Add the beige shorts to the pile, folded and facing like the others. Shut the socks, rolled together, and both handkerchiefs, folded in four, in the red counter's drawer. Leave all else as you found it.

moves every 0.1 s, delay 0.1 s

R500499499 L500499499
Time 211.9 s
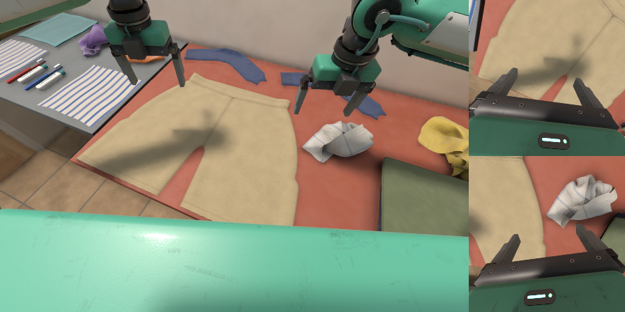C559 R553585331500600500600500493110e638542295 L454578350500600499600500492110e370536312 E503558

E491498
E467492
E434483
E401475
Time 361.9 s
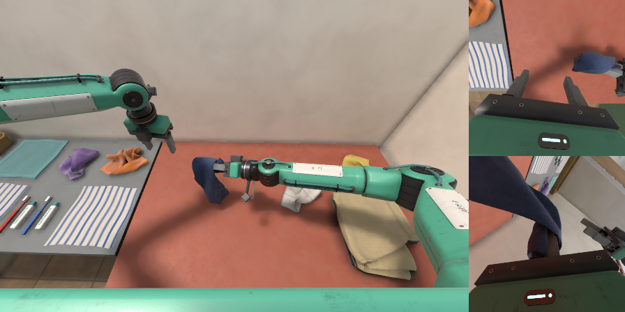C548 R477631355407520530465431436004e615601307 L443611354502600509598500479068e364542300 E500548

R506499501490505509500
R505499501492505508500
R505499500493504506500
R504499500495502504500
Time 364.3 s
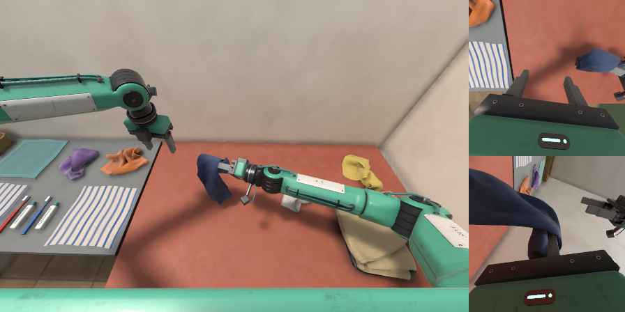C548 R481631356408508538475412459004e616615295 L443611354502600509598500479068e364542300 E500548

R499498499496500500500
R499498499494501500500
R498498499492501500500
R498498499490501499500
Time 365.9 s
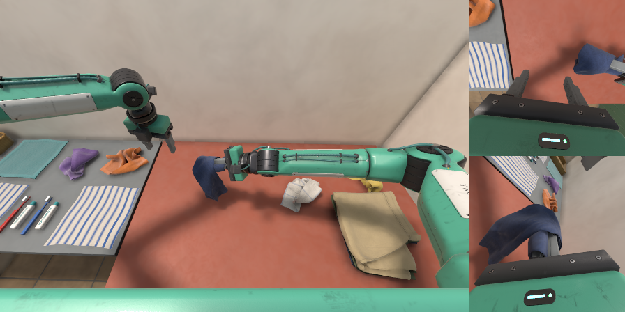C548 R479632356413540529482420557004e613586314 L443611354502600509598500479068e364541300 E500548

R502500498473508506500e495478509
R502499498476508506500
R502499498480507506500
R502498498484506505500e494480507
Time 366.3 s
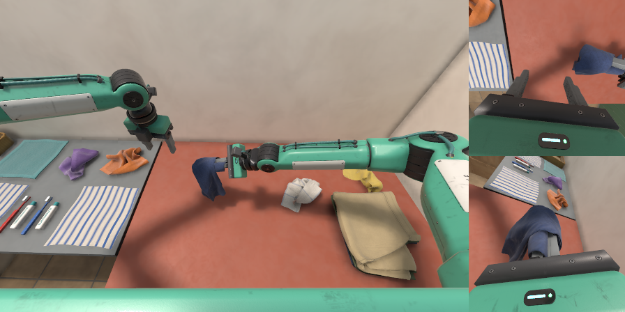C548 R479632356412542522497448585004e612579317 L443611354502600509598500479068e364542300 E500548

R502499499488505504500
R501499498492504503500e499500500
R501498497491504503500e504514495
R502498496489505504500
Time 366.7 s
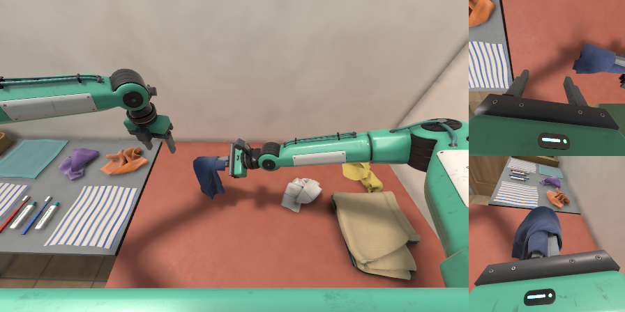C548 R480632357411541521506465593004e611574318 L443611354502600509598500479068e364542300 E500548

R502497497490506505500e507518492
R502498498491505505500
R502499498493504504500e503509496
R502498498496503502500e499495502
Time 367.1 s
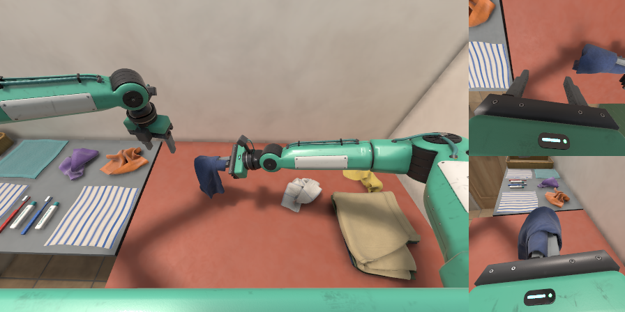C548 R481632357410538522515480597004e614581315 L443611354502600509598500479068e364541300 E500548

hold
hold
hold
hold
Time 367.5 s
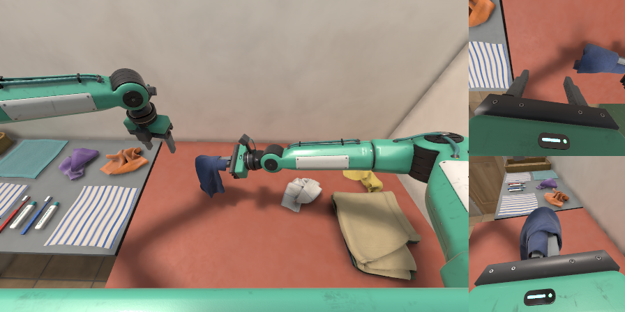C548 R482631357410538523518484597004e614579315 L443611354502600509598500479068e364541300 E500548

hold
hold
R499498496e496496503
Re497495503
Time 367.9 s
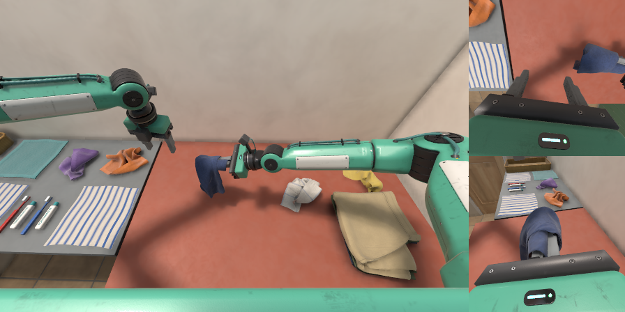C548 R482631357410538523518484597004e614579315 L443611354502600509598500479068e364541300 E500548

hold
R499499496
hold
hold
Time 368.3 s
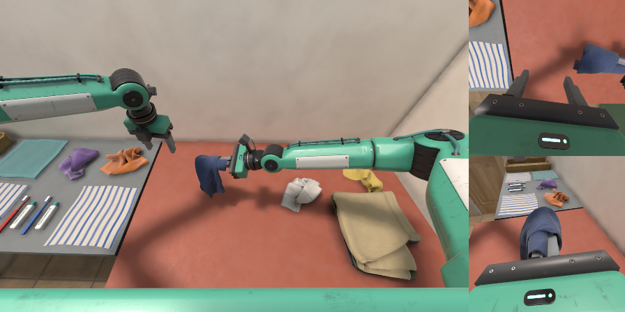C548 R481631357410538523518484597004e614578316 L443611354502600509598500479068e364541300 E500548

hold
R499499497493503502500e497498502
R499499497485506504500
R499498497478509506500
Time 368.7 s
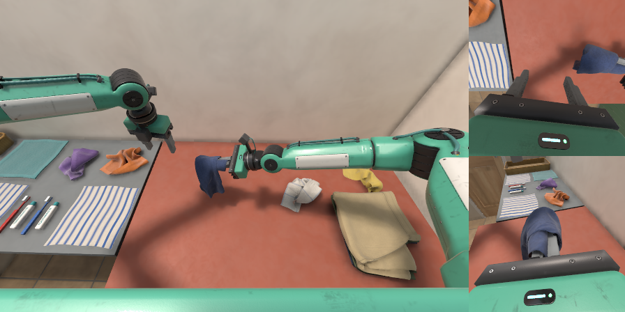C548 R481631357410537523521491597004e614577316 L443611354502600509598500479068e364542300 E500548

R500498497472512507500
R500498497469513507500
R499498497469513507500
R499499497469513508500
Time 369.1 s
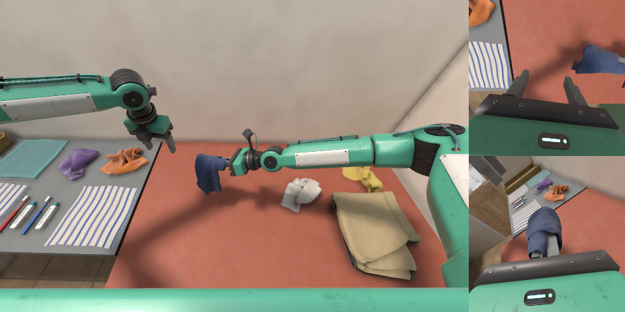C548 R481631357410538522536533587004e613575317 L443611354502600509598500479068e364541300 E500548

R500498498469514508500
R501499498468514508500e501507499
R500498498468513508500e502511497
R500500499469513508500
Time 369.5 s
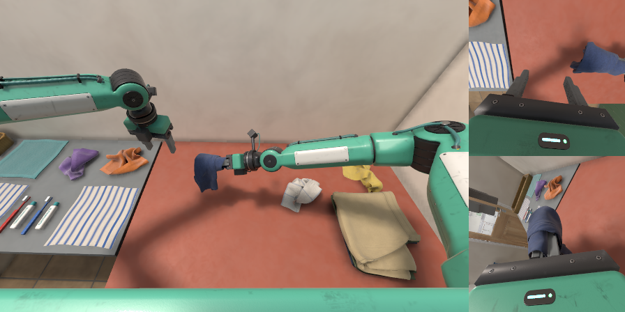C548 R481631356410537523544572554004e613574318 L443611354502600509598500479068e364541300 E500548

R500499499469513508500e501506498
R500498498469513508500
R500498498469513508500
R500499498469513508500
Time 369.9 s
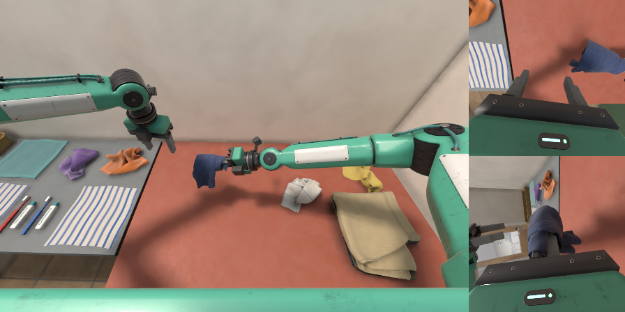C548 R481631356410537523539592506004e613575317 L443611354502600509598500479068e364542300 E500548

R500499498469513507500
R501499499468513508500
R500499499469513508500
R501499499469513508500
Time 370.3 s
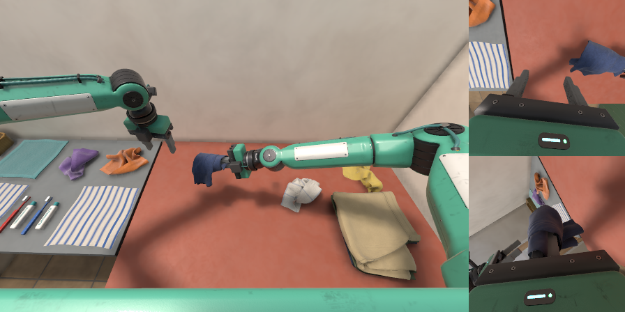C548 R481631356410537522525586456004e613575317 L443611354502600509598500479068e364541300 E500548

R501498498470513507500
R501499499475511506500
R500499499483508504500
R500499499491504502500
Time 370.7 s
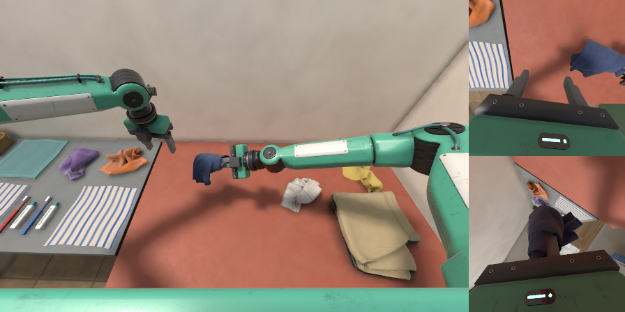C548 R481631356410537523507564423004e613574317 L443611354502600509598500479068e364542300 E500548

R500499499497501501500
hold
hold
hold
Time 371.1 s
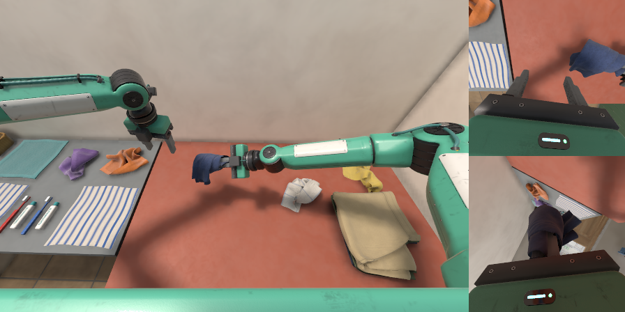C548 R481631356410537523504559420004e613575317 L443611354502600509598500479068e364542300 E500548

hold
R501499499
R502499500
hold
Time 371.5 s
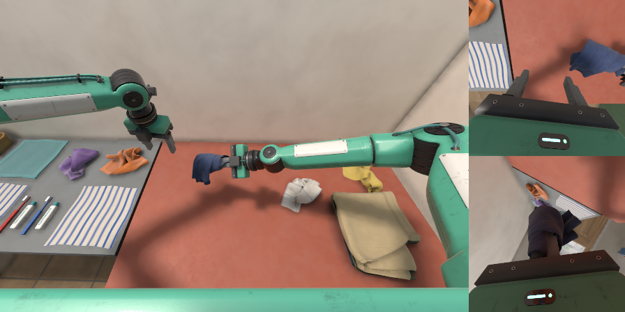C548 R481631356410537523505560420004e613575317 L443611354502600509598500479068e364542300 E500548

hold
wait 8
R495498495501500503500
R490496492502500506500
R487495491504500510500
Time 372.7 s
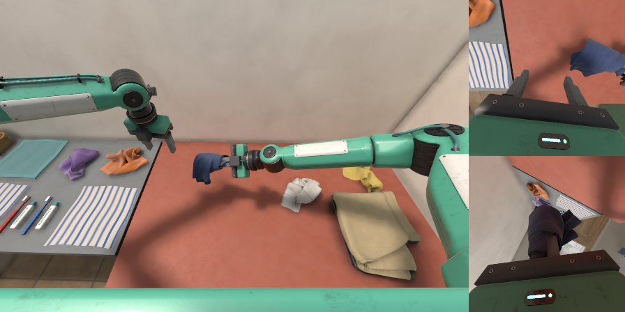C548 R481631356410536523504560420004e613576317 L443611354502600509598500479068e364542300 E500548

R488493492506501512500
R493494495506503512500
R499494499506506511500
R507497504506508510500
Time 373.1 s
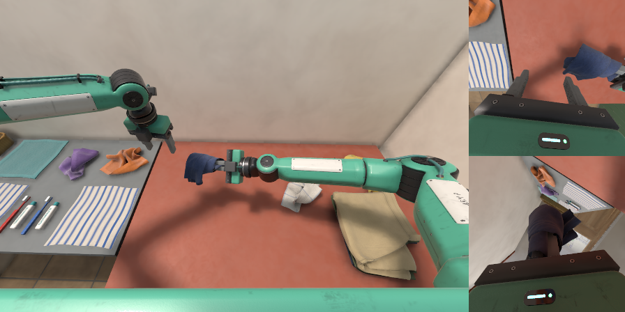C548 R475629354406520526493566425004e614597309 L443611354502600509598500479068e364542300 E500548

R513499506507509509500
R515501506506508507500
R514502504504507504500
R508501502
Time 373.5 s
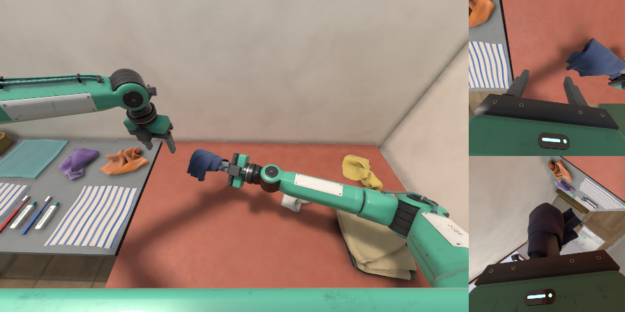C548 R480629356408506538476570433004e614617295 L443611354502600509598500479068e364542300 E500548

hold
hold
R500499499
hold
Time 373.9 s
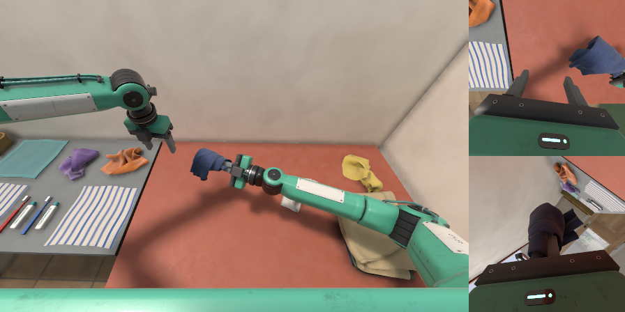C548 R482629357409504542473571435004e615620292 L443611354502600509598500479068e364542300 E500548

R501499499501500500500
R500499499507500497500
R500499499516500493500
R500499499528499488500
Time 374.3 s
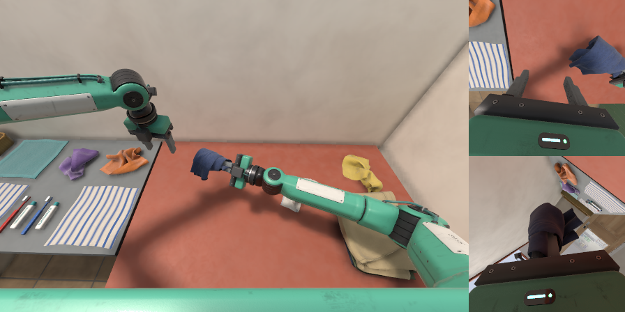C548 R482629357409504542475574438004e615620292 L443611354502600509598500479068e364542300 E500548

R501499498537498484500
R501499498541498482500
R500498499543498481500
R500498499542498481500
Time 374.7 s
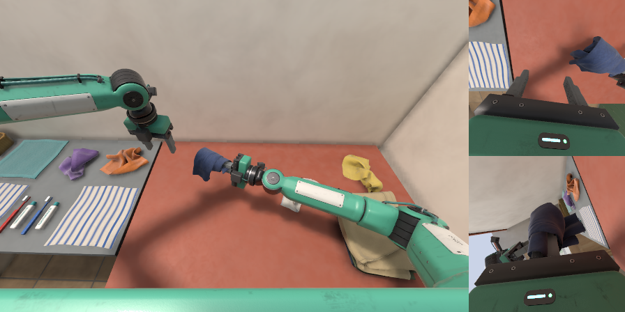C548 R482629357409504542492596474004e615620291 L443611354502600509598500479068e364542300 E500548

R500499499542498481500
R500499499542498481500
R500498498542498481500e494514490
R500498498542498481500e493515488
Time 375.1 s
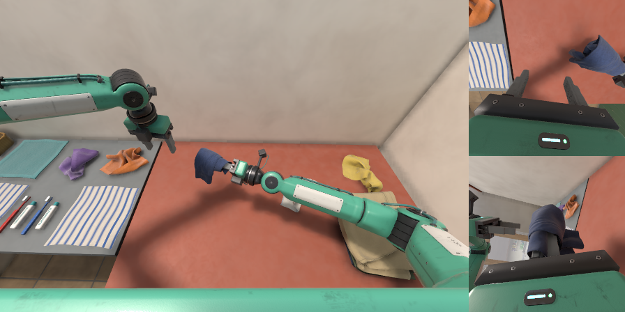C548 R482629357409503542523587544004e614622290 L443611354502600509598500479068e364542300 E500548

R500499498542498481500e494512491
R500498498542498481500e492513490
R500499498543498481500e491516488
R500498498543498481500e491514489
